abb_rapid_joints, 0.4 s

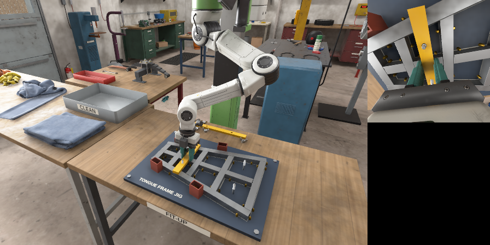R joints -69 78 127 124 123 68 114, 696 92 53, 0 0 -100, -1 100 0, 28. Torso joints 538. Base. Camera 1353 443 658, -76 -42 -50, -48 87 -1
MoveAbsJ [-68.8,78.1,127.5,124.1,123.1,67.9,113.7], vmax, fine, tool0;
g_MoveTo 27.8;
Set_torso [538.4];
Set_base [0.0,0.0,0.0];

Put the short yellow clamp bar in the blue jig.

MoveAbsJ [-68.8,78.0,127.4,124.0,123.0,67.9,113.5], vmax, fine, tool0;
g_MoveTo 43.8;
